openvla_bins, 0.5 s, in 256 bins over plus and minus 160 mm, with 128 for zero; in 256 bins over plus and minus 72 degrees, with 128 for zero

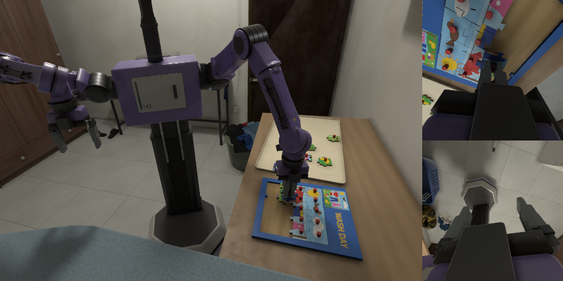R -411 16 736, 7 86 50, -99 13 -9, 94. L 271 178 816, 8 86 51, -100 7 4, 11. Base. Camera 649, -7 -86 -50

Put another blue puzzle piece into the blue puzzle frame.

128 128 128 128 128 128 255 124 147 127 129 137 133 0 128 128 128
